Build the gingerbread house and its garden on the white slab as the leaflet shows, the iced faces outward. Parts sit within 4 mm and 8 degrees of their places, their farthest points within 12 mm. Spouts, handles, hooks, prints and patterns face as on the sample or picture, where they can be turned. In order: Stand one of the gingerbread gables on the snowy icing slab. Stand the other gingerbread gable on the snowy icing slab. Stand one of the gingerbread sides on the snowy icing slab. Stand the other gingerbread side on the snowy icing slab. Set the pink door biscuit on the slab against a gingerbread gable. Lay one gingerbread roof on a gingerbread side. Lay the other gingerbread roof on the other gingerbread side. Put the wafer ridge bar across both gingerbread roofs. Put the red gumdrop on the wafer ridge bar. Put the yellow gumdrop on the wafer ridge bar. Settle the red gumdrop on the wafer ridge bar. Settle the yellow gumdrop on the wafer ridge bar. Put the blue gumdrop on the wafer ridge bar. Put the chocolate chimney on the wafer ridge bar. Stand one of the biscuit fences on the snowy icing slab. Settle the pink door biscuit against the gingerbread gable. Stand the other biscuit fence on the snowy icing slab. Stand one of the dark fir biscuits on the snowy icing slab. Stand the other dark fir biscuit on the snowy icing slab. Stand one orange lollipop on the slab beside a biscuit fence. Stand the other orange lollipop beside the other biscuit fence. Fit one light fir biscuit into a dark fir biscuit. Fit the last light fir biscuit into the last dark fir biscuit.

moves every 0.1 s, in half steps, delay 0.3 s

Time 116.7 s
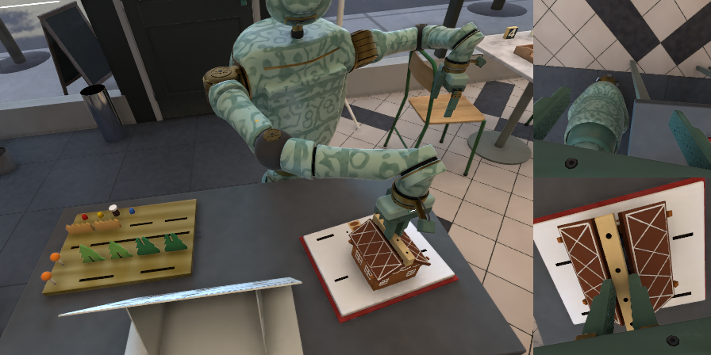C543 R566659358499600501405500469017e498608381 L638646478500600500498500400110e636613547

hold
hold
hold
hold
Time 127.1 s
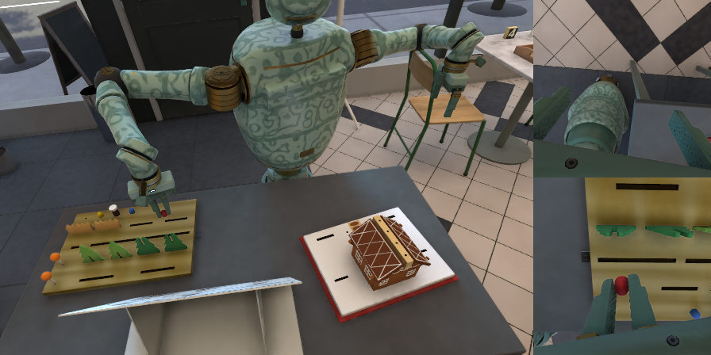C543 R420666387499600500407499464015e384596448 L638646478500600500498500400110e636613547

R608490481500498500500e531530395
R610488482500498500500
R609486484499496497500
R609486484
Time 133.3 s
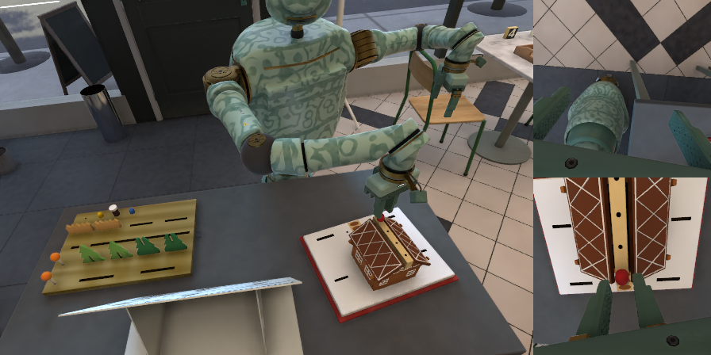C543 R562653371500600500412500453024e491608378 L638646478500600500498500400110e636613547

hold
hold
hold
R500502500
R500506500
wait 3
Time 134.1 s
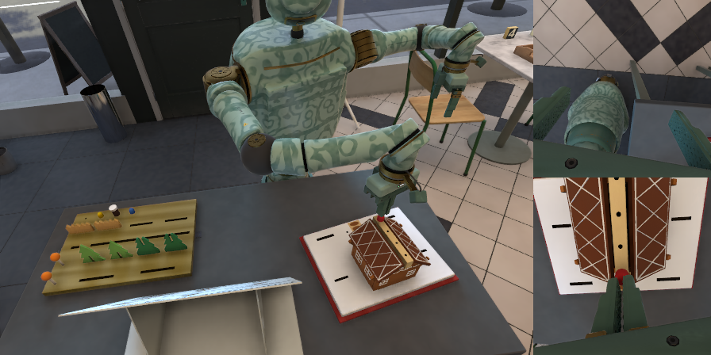C543 R562653371500600500412500453005e491608378 L638646478500600500498500400110e636613547

R499506502
R499512502
R498516499
R498516499
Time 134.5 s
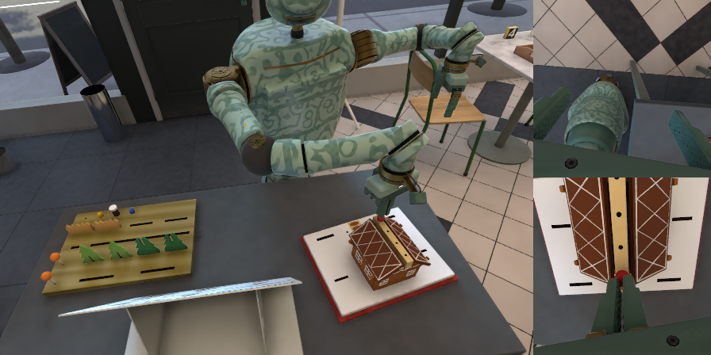C543 R563654371500600501412500453005e491608378 L638646478500600500498500400110e636613547

R500516500
hold
hold
hold
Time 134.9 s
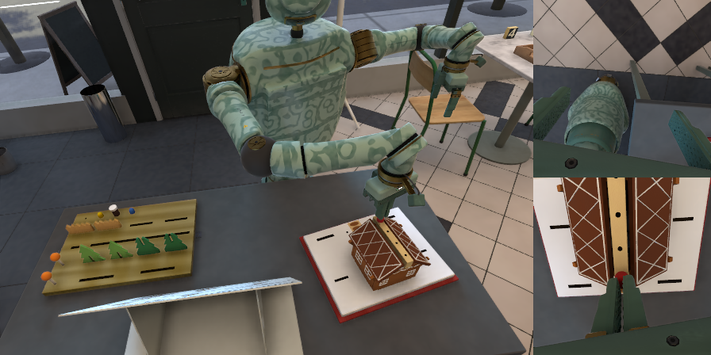C543 R562656371500600500412500453005e491610378 L638646478500600500498500400110e636613547

R497486501
R495466502
R477454502
R449458503e455478483
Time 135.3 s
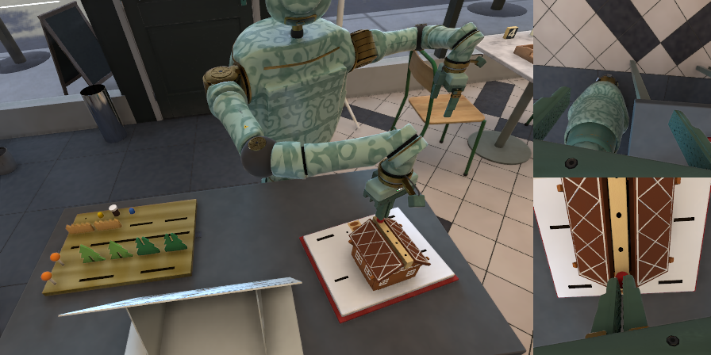C543 R563656371500600500412500453005e491610378 L638646478500600500498500400110e636613547

R420480502500502500500e424494477
R400504503e402506477
R390516504502504501500e392510483
R387516505e387512492
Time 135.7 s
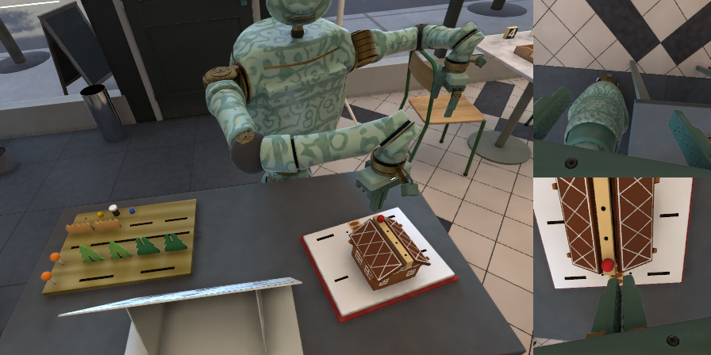C543 R555648371500600500412500453005e486605376 L638646478500600500498500400110e636613547

R387516505501504503500e392512501
R387516505
R386518507502502501500
R387518510502502501500
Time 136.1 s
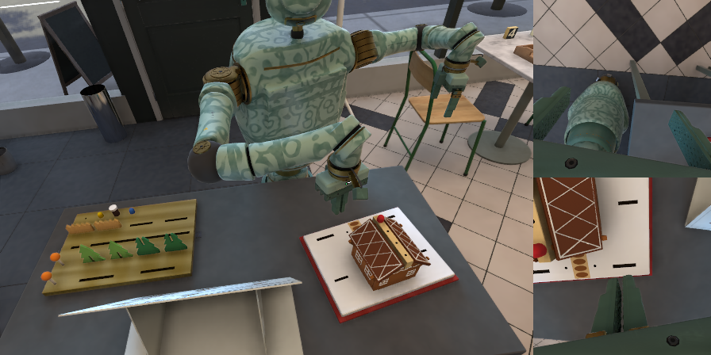C543 R532651372501600500411501455005e463607372 L638646478500600500498500400110e636613547

R387518510501504503500
R387516510
R387516510502502501500
R389516511500502500500
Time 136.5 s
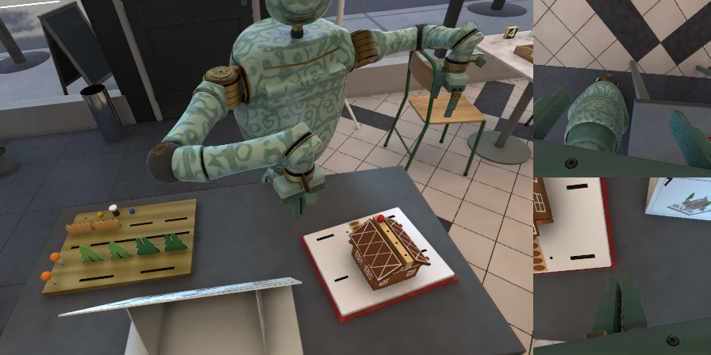C543 R508654373500600500410500457005e439609376 L638646478500600500498500400110e636613547

R387518514500504500500
R389518515501504503500
R389516515
R391516516501502503523
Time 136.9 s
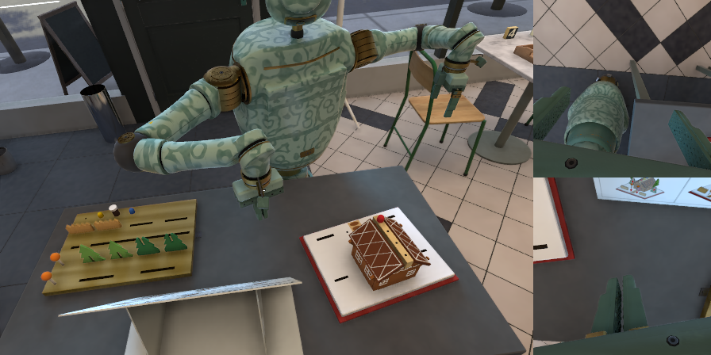C543 R488657375501600500409501458005e416609387 L638646478500600500498500400110e636613547

R390516518500504500500
R391516520
R392516523
R392516523501502503500
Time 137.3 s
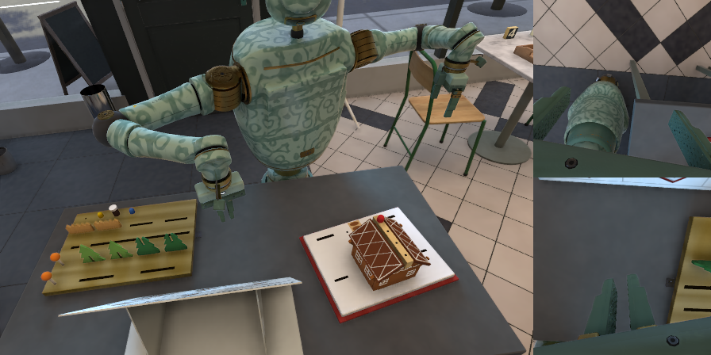C543 R464661378500600500408500460013e397605407 L638646478500600500498500400110e636613547

R391516525499504502500
R391516525e483480599
R393516528500502500500e491494592
R393516528502502501500e496498583
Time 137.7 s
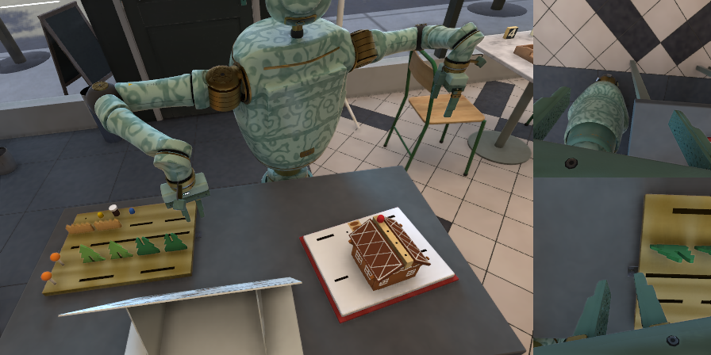C543 R438665384500600500407500462028e387597430 L638646478500600500498500400110e636613547

R395516529502504501500e500500574
R394516531e502502571
R395516534499502502500e505506561
R395516534499502502500e507510553
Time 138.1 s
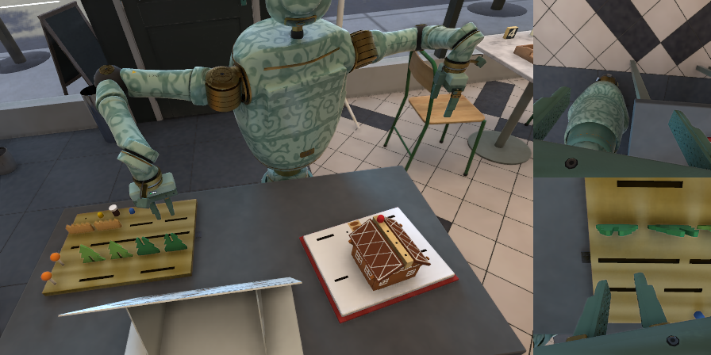C543 R417669389501600500407501464028e385594450 L638646478500600500498500400110e636613547

R396516532e507514544
R395516534502504501500e506518537
R397516535e504520531
R397516535499502502500e502522521
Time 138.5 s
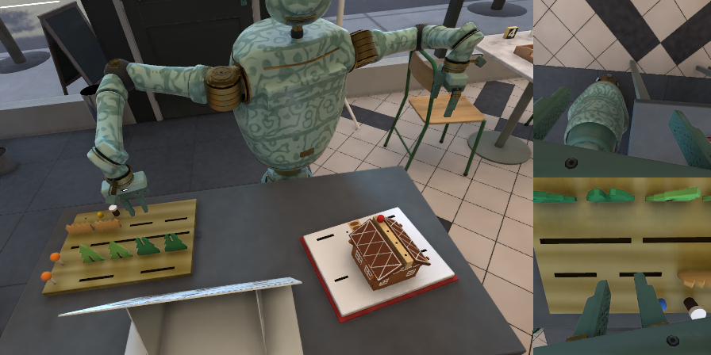C543 R392673396501600500406501466028e386596464 L638646478500600500498500400110e636613547

R396516537499502502500e502522514
R399516536e502524505
R402520533501502503500e498528495
R413526530501504503500e498530490
